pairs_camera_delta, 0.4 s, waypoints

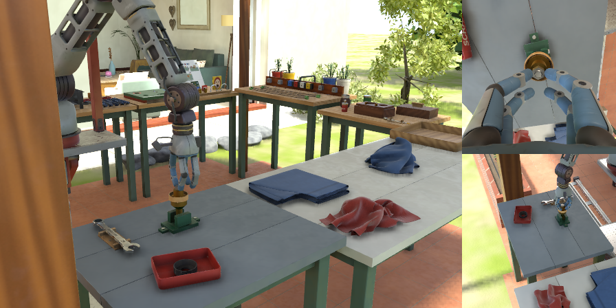R -136 84 1300, 0 96 28, -48 -25 84, 18, tips 19 -17 147, 18 17 147, -18 16 146, -18 -16 146. Camera 590, 0 -96 -29

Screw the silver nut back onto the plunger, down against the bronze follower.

position x=+1 y=+5 z=-15 rotation rx=+0.1 ry=+48.8 rz=+14.4 grip=-16 thumb thumb_x=+0 thumb_y=+8 thumb_z=-3 index index_x=+0 index_y=-9 index_z=-3 middle middle_x=+0 middle_y=-9 middle_z=-3 ring ring_x=+0 ring_y=+9 ring_z=-3
